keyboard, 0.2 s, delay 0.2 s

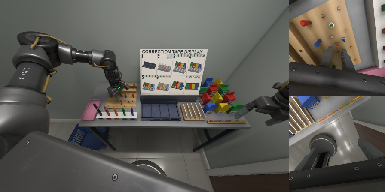R 478 387 198, 0 100 0, 96 0 -27, 110. L -179 534 449, 0 100 0, -58 0 -81, 25. Camera 598, 0 76 65, 100 0 0

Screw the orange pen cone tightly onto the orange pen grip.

L> f15
